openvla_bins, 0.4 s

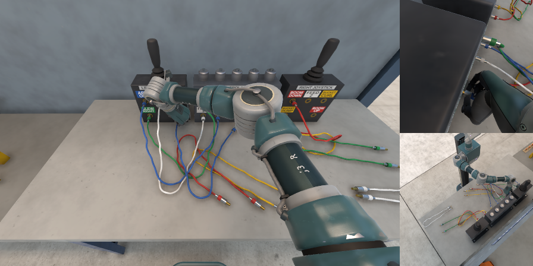R -105 -68 715, -34 28 90, 93 25 27, 3, tips 15 37 105, 17 65 109, 7 45 62, -10 44 56, -22 42 50. Base. Head 0 47. Camera 516, 0 -68 -73

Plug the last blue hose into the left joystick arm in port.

130 144 114 128 128 128 24 128 126 128 128 131 127 128 128 128 128 128 128 128 128 128 128 128 128 128 128
